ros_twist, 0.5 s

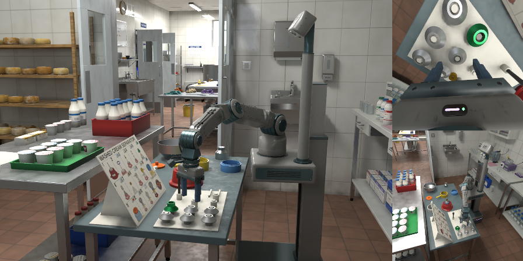R 417 613 87, 0 0 -100, 70 -71 0, 74. Base. Camera 229 2030 609, 11 -98 -18, -99 -12 0

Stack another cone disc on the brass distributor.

twist: {linear: {x: -0.001, y: -0.001, z: -0.054}, angular: {x: 0.01, y: 0.01, z: -0.02}}
gripper: {position: 0.074}
cmd_vel: {linear: {x: 0.000, y: 0.000}, angular: {z: 0.000}}
